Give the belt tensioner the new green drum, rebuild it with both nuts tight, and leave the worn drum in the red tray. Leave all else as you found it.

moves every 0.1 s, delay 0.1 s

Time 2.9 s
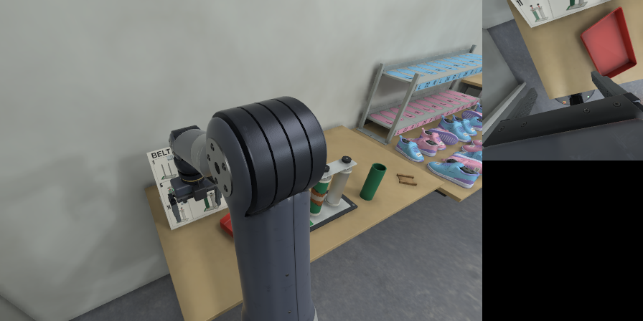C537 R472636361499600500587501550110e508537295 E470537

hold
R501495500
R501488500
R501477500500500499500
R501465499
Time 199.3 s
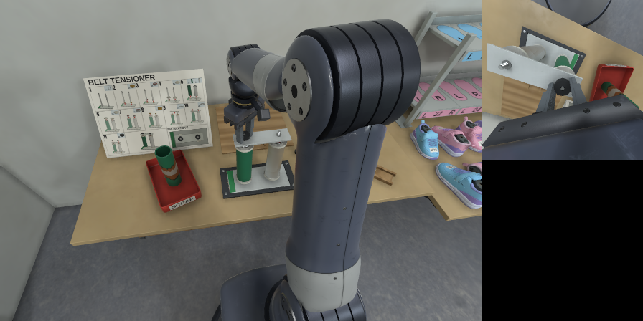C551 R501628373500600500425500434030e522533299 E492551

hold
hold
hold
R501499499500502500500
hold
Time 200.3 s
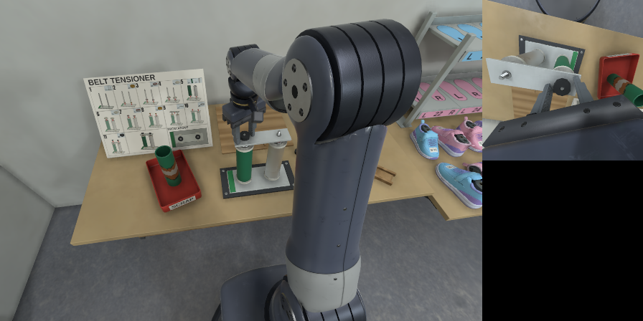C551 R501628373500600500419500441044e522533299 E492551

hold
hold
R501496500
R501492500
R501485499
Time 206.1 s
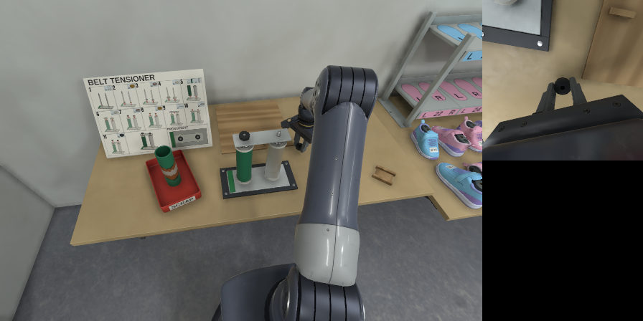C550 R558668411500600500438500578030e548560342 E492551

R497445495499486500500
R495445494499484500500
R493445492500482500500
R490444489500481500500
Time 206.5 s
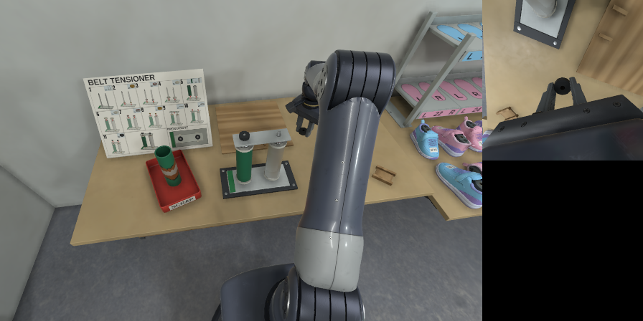C550 R556644409500600500421500561030e546548332 E492551

R488448486499482500500
R483450482499483501500
R479454478500484501500
R474461472500485500500
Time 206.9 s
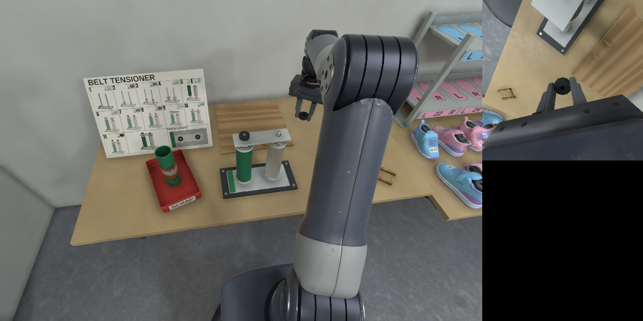C550 R549623401500600500408500538030e543538320 E492551

R469469467500487500500
R465483464500492500500
R464495463
R471505470499499500500
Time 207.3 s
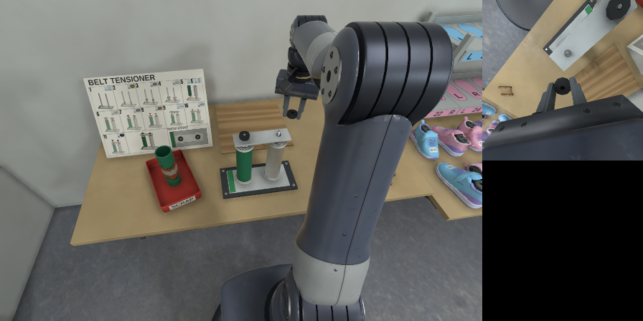C551 R533618383500600501405500530030e532533301 E492551

R480510479
R491511490
R497508497
hold
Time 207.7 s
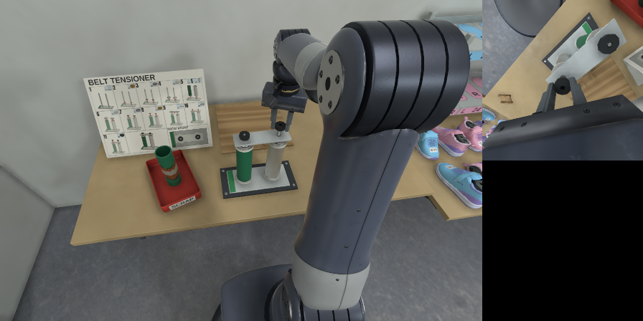C551 R527622377500600500404500530030e530532298 E492551

hold
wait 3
R501500499
R501501499
R501502500
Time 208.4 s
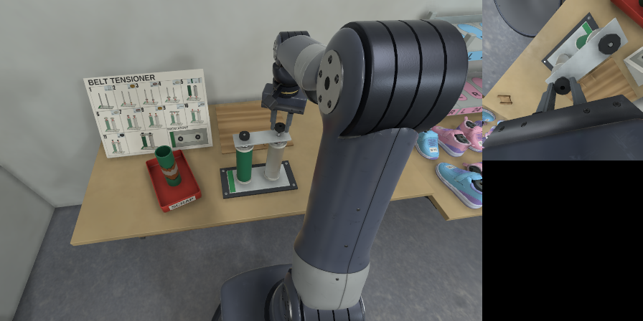C551 R527622377500600500405500530030e530532298 E492551

R500503500
R500503499
R500504499
R501504499
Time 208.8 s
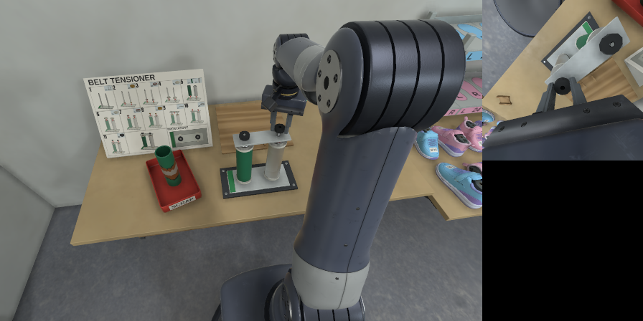C551 R527624377500600500405500530030e530532298 E492551

R501504500
R501504500
R500504499
R501503499
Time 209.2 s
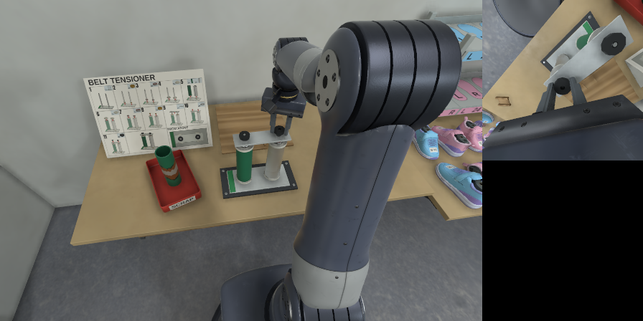C551 R527626377500600500405500530030e530532299 E492551

R501501499500500500500
hold
hold
R501501499500524500500
R501501499501548500500
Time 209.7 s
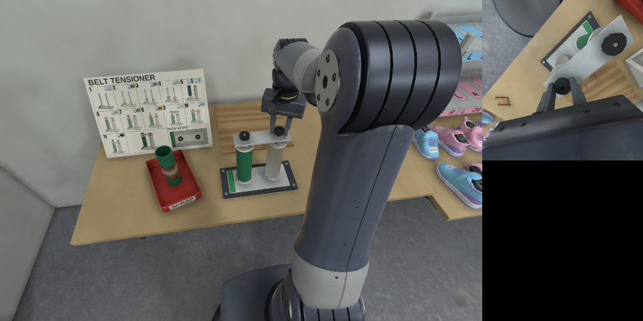C551 R527626377500600500406500533030e530532299 E492551

R501501499501558500500
R501501499501559500500
R501501499501559500500
R501501500501558500500
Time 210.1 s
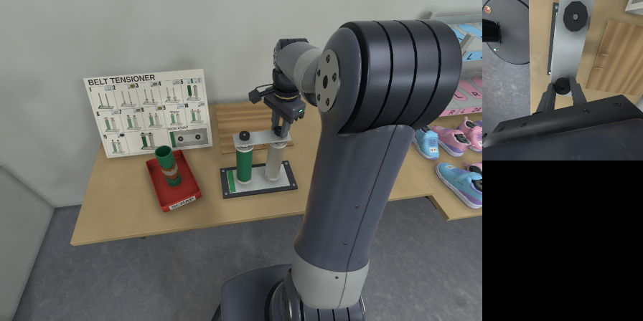C551 R527626377500600500462500593030e530532299 E492551

R501501500501559500500
R501501500501558499500
R501501500501560499500
R501501500501559499500
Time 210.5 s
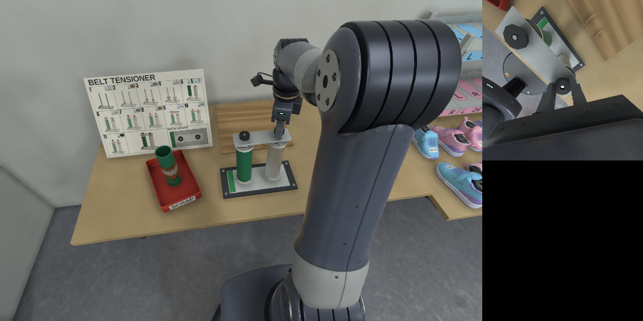C551 R529624376500600500546501589030e533530298 E492551

R501501500501558499500
R501501500501558499500
R501501500501559499500
R501501500501560499500
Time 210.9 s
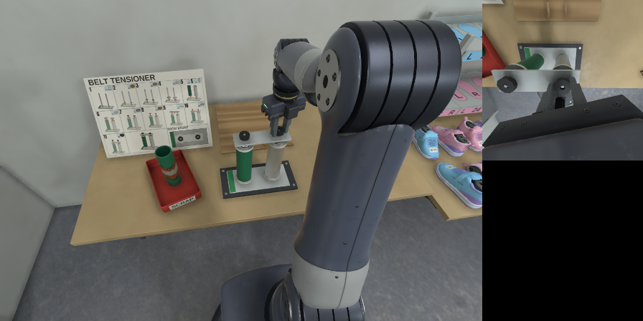C551 R529624376499600500597501523030e533530298 E492551

R501501500501560498500
R501501500501560498500
R501501500500559499500
R501501500500558499500
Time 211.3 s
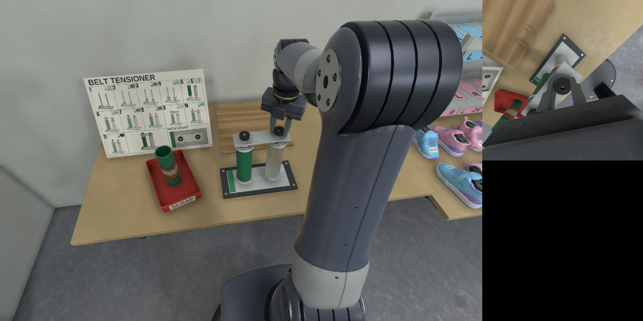C551 R529624376499600500580501440030e533530298 E492551

R501501500500559499500
R501501500500560499500
R501501500500560499500
R501501500500558499500
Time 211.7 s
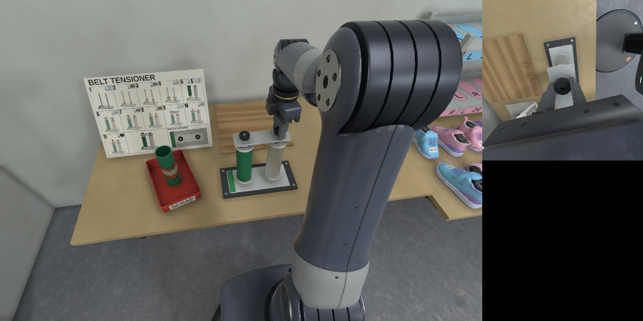C551 R529624376499600500506500400030e533530298 E492551

R501501500500559499500
R501501500500560499500
R501501499500559499500
R501501499500554499500
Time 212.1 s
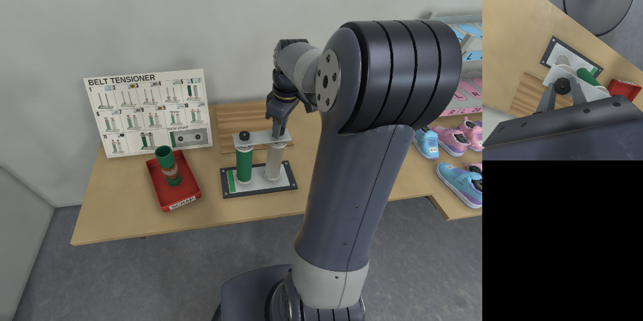C551 R529624376499600500428500431030e533530298 E492551

R501501499500535499500
R501501499500513499500
hold
hold
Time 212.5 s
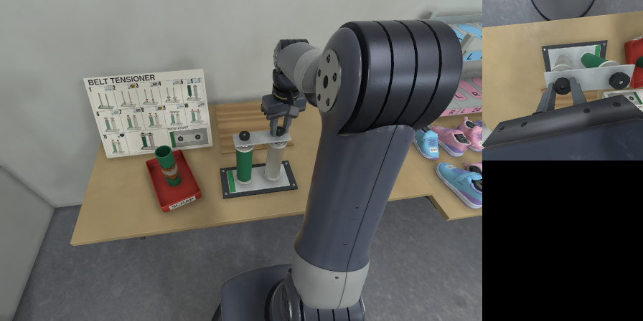C551 R527626377499600500406499466030e530532299 E492551

R501500499500500500500
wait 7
R501499499500500500510
R501499499500500500508
hold
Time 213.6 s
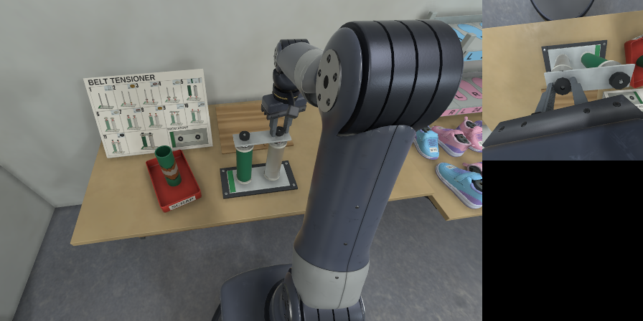C551 R527626377499600500406499466040e530532299 E492551

R500500500
hold
R500500500500485499500
R501501499500462499500
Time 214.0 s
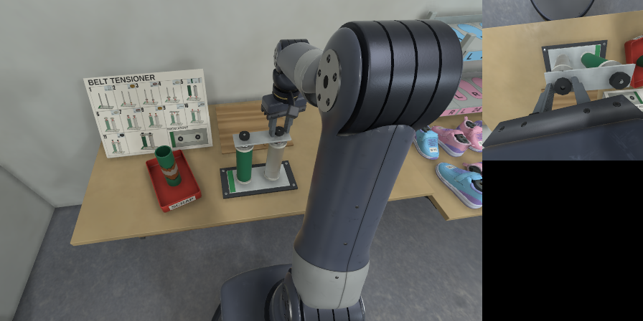C551 R527626377500600500409500458038e530532299 E492551

R501501499499447500500
R501500499499443500500
R500500500500443500500
R500499500500442501500
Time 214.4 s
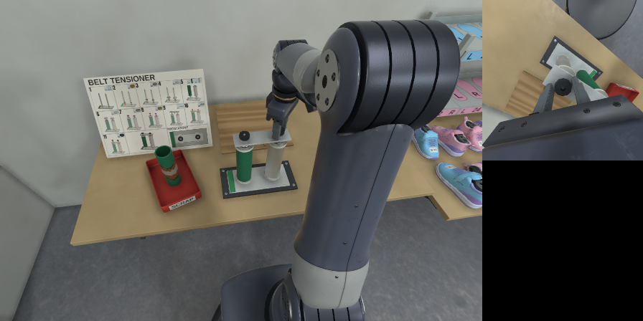C551 R527627377500600500468500405038e530532299 E492551

R501499499499441501500
R501500499500442500500
R500500499500441500500
R500499500500442500500
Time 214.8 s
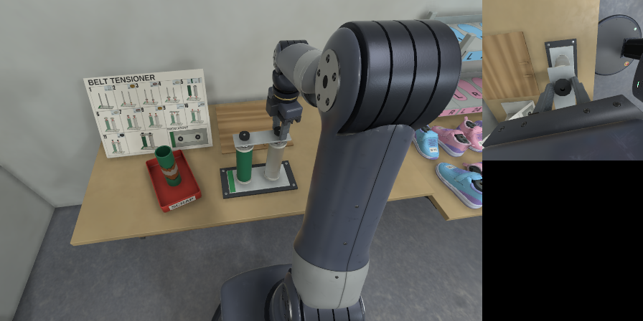C551 R527627377500600500553500415038e530532299 E492551

R501499500499443500500
R501500499499442500500
R500500499500442500500
R500499499500441500500
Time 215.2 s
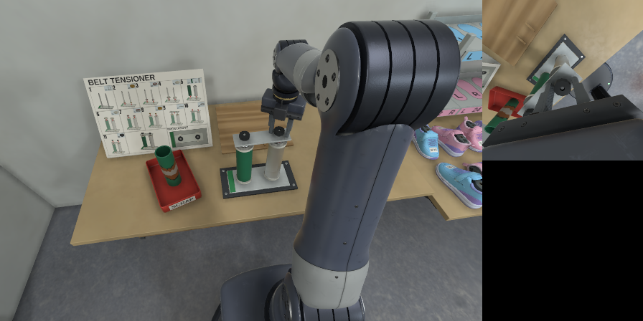C551 R527627377500600500599500485038e530532299 E492551

R500499500499442500500
R501500500499442500500
R501500499499442500500
R501499499500442500500
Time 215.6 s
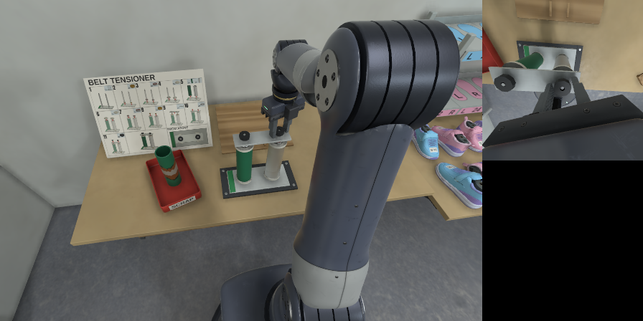C551 R527627377500600500576500565038e530532299 E492551

R500499500500441501500
R500500499499442500500
R500500499499442500500
R500500499500441500500
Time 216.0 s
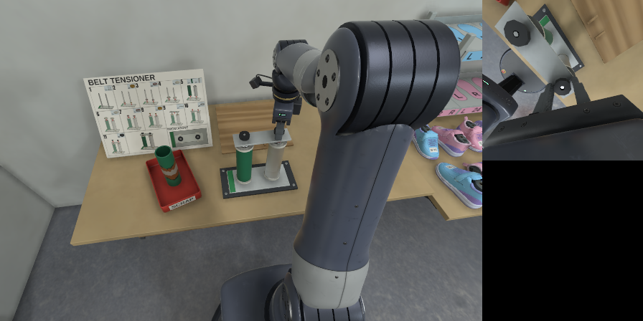C551 R527627377500600500499500600038e530532299 E492551

R501499500500441501500
R501499500500443500500
R501500500500442500500
R500500499499442500500
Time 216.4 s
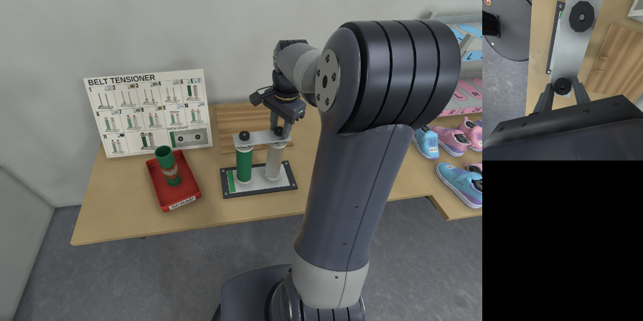C551 R527627377500600500422500563038e530532299 E492551

R500499499499457500500
R500499499500480500500
hold
hold
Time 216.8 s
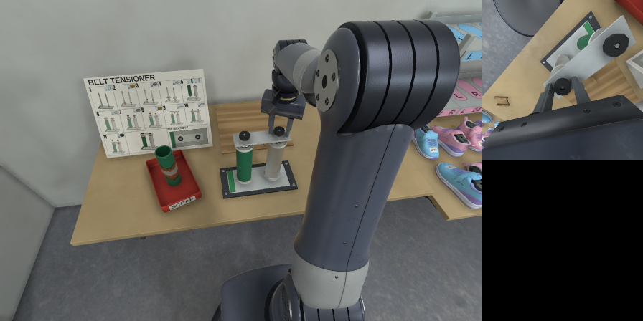C551 R527627377500600500404500528038e530532299 E492551

R501500500500501500482
hold
hold
hold
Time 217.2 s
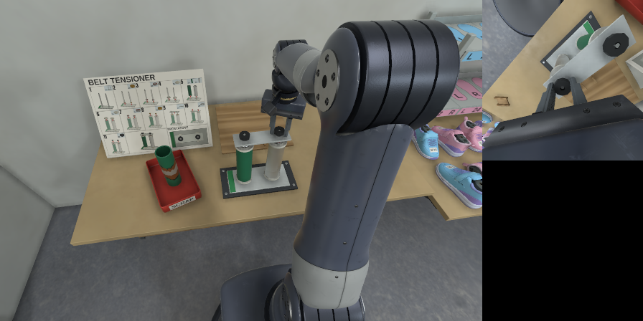C551 R527627377500600500404500529030e530532299 E492551

hold
R501499499500515500500
R501499499501538500500
R501499499501553500500
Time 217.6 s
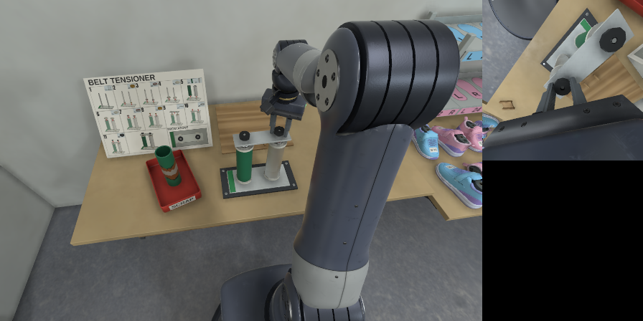C551 R527627377500600500415500552030e530532299 E492551

R501499499501558500500
R501499499501559500500
R501499499501558500500
R501499500501559499500
